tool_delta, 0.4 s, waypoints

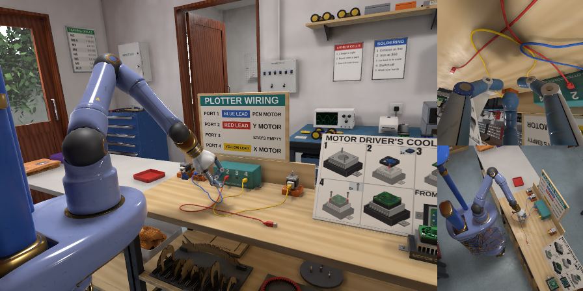R -10 390 996, 57 82 10, 14 -22 97, 27, tips 0 -22 140, 20 11 147, 18 -10 95. Base. Camera 485, -1 24 97, 100 6 0

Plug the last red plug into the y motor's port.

R401394551505489552500t500500500i500500499m500500500 B500500500
